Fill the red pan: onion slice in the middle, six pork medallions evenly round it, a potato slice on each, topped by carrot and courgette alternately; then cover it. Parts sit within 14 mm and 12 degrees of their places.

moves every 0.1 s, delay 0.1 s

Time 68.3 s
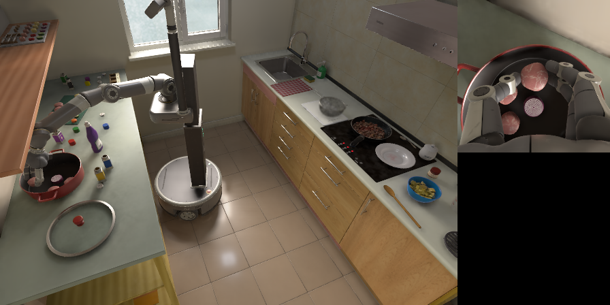C543 R258760474466590474434497575051t500463676i530531677m500537678r470599674e339690572

R500521501
R500514500
R500506500
hold
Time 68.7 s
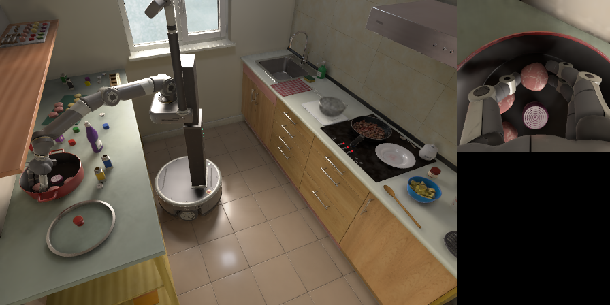C543 R258770474467590473434498575051t500463676i530531677m500537678r470600674e338694572

hold
hold
Rt500502499m500496499
Rt500499500m500499500
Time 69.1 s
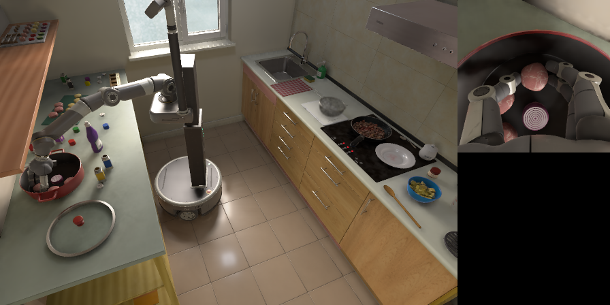C543 R258770474467590473434497575051t500463676i530531677m500537678r470600673e338694572

Rt500498500i500502500m500502500
Rt500497500i500503500m500503500
Rt500496500i500505500m500504500
Rt500494500i500508500m500505500r500506497
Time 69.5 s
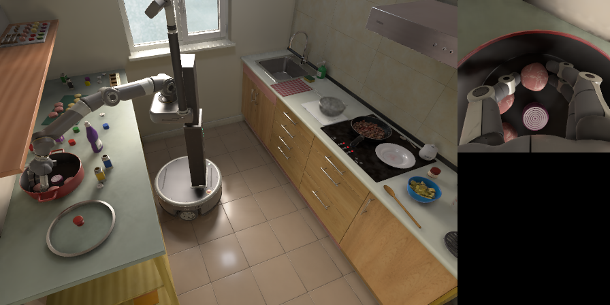C543 R258770474467590474434497575056t500461676i530533677m500540678r470600673e338694572

Rm500502500r500514492
Rt500497500i500505501m500500499r500516490
Rm500499500r500516489
Rm500499500r500512491
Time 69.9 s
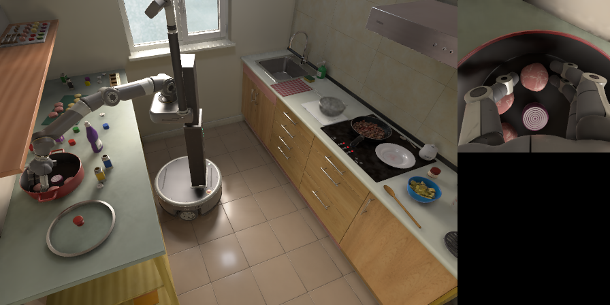C543 R258770474467590473434498575062t500457676i530540678m500542678r470611667e338694572

R500495500r500508494
R500487500r500504496
R500476500500500502500r500502498
R500466501500501504500
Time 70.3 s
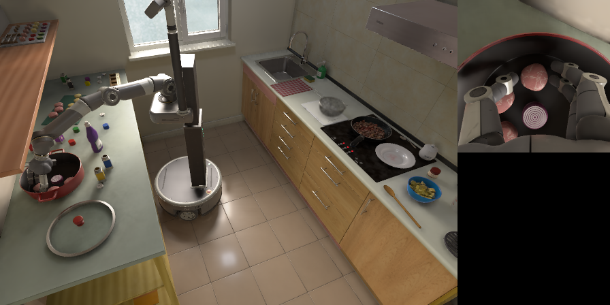C543 R258767474466590473434497575062t500457676i530541678m500541678r470623658e338691572

R501466505499501506500
R500473511498502507500
R498482523498504507500e505454520
R496489535498506506500
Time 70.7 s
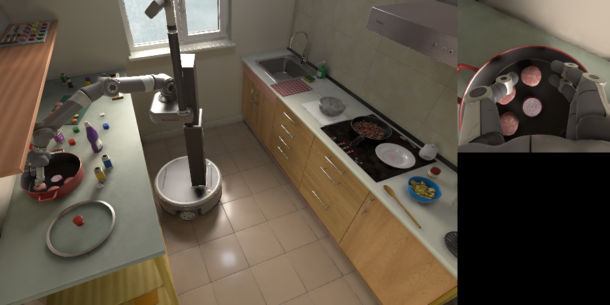C543 R257754477457586472436493577062t500457676i530541678m500541678r470624657e341673578

R495493544498507504500t500498500i500503500m500502500
R493494550499507502500
R491494552499508500500
R489494553499508499500
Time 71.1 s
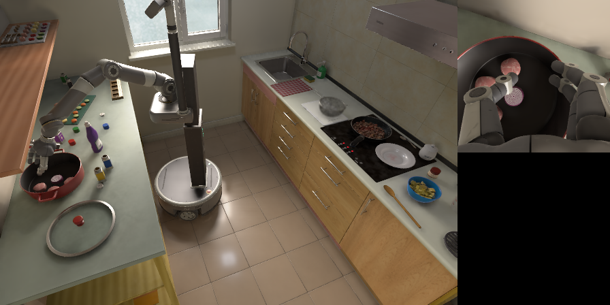C543 R255751494450583474444492582064t500456676i530543678m500542678r470624657e344659587

R489494553499508499500
R489494553499508499500e502479527
R488493552499508499500
R487493553498508498500
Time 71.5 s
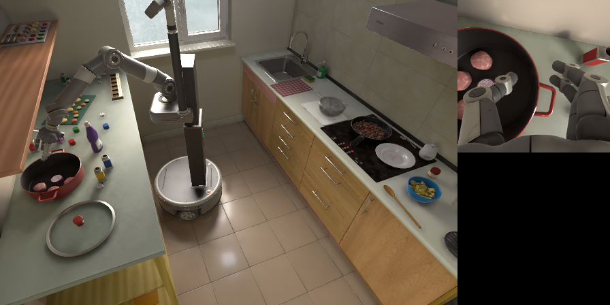C543 R250748518448582478454494589065t500455676i530543678m500543678r470624657e346647599

R488494552498508498500
R487494552499508499500
R486495552499507499500
R486496552499507498500
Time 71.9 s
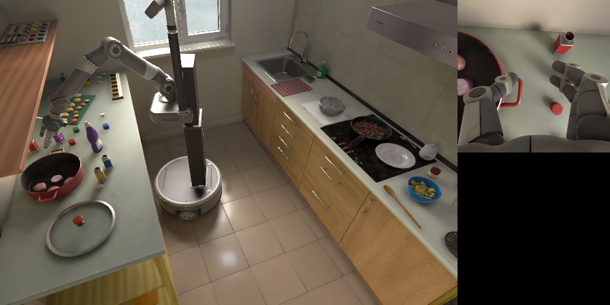C543 R245745541447583482465498594065t500455676i530543678m500543678r470624657e348640610

R484497553499508499500
R483498552499508499500
R483499551498508499500e495496524
R482500551498508499500
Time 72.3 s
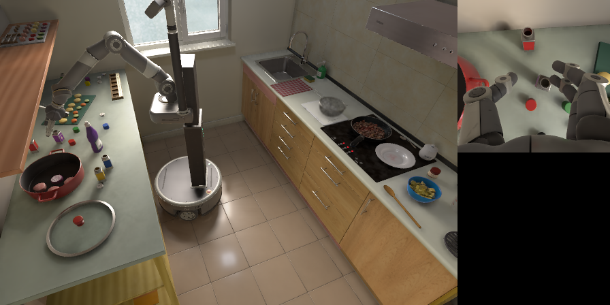C543 R238744565446583487476500597065t500455676i530543678m500543678r470624657e348636619

R481501551498508499500
R481502549498508500500
R480503550499508500500
R478504550499508500500
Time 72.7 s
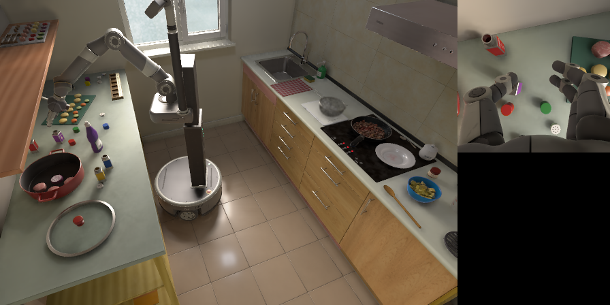C543 R230744587446583490488504599065t500455676i530543678m500543678r470624657e345636629

R477505549498508500500
R477507549498508500500
R477507549498507500500e485510522
R477507548498507499500e484512523
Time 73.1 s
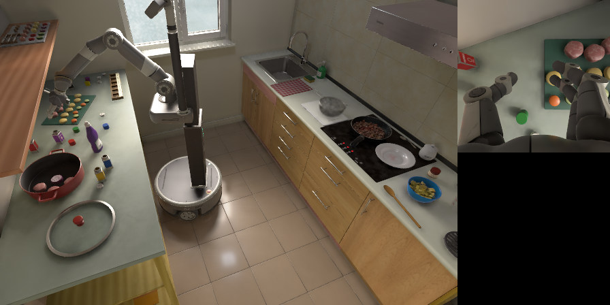C543 R220746609445583495501507600065t500455676i530543678m500543678r470624657e340639636

R476506549499508499500e484514521
R476507548499508499500
R476508548499508498500
R475507548499508497500
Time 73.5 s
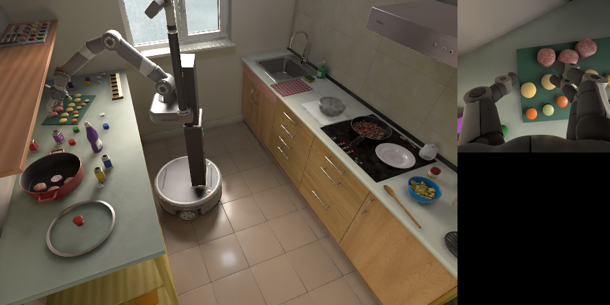C543 R209750631446584499512509599065t500455676i530543678m500543678r470624657e333645646

R475507547499508496500
R474508547500509494500
R475509545501508492500
R479508536501507492500
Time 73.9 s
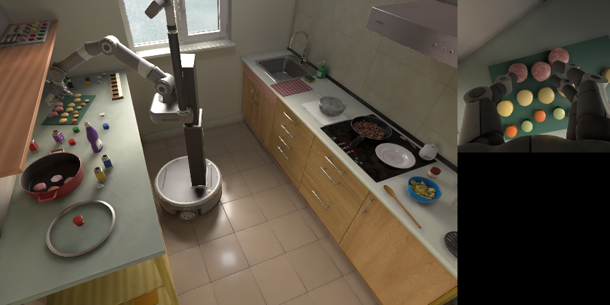C543 R197754655455589505527508596065t500455676i530544678m500543678r470624657e320661654

R482507529501506493500
R485506524501505494500
R488509517502503494500
R492512511502501494500
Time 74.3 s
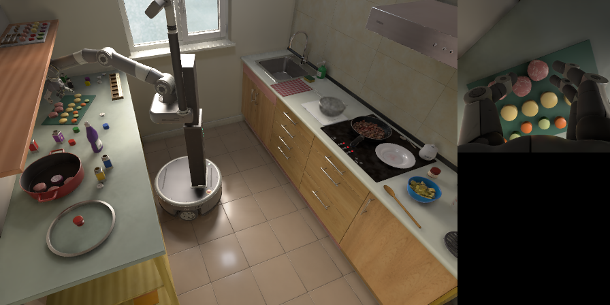C543 R191757666465593509535504593065t500455676i530544678m500543678r470624657e312676655

R497515504501500496500
R499514501
R500507500501500500500
hold
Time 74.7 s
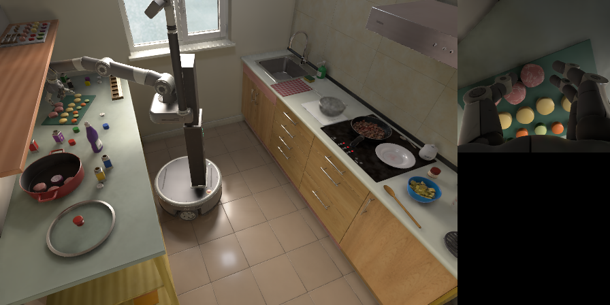C543 R189763669471595511536501593065t500455676i530544678m500543678r470624657e307690654

hold
hold
hold
R499503500
